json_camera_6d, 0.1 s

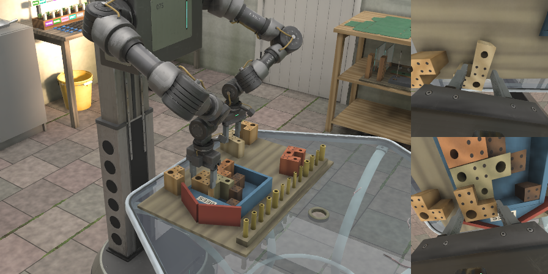R -8 148 1734, -1 88 48, 80 29 -52, 71. L 106 -1 2061, -1 88 47, -75 31 -59, 53. Base. Camera 1772, 1 -88 -47
{"right": {"position": [-0.008, 0.148, 1.734], "rotation": [0.596, -0.379, 0.708, 0.803, 0.291, -0.519], "gripper": 0.071}, "left": {"position": [0.106, -0.001, 2.061], "rotation": [0.663, 0.355, -0.659, -0.748, 0.305, -0.589], "gripper": 0.053}, "base": [0.000, 0.000, 0.000]}

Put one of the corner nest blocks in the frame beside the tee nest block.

{"right": {"position": [-0.009, 0.163, 1.741], "rotation": [0.595, -0.380, 0.708, 0.803, 0.291, -0.520], "gripper": 0.061}, "left": {"position": [0.106, 0.004, 2.064], "rotation": [0.664, 0.353, -0.659, -0.747, 0.305, -0.590], "gripper": 0.053}, "base": [0.000, 0.000, 0.000]}
